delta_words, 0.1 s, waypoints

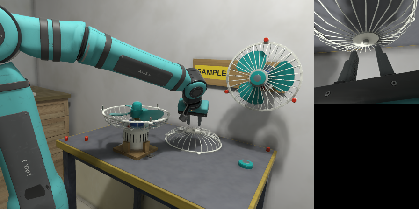R 168 238 851, 21 77 60, -95 1 32, 34. Camera 1185, 1 20 98, 100 -6 0

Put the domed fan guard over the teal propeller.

R right 0 tipaway 0
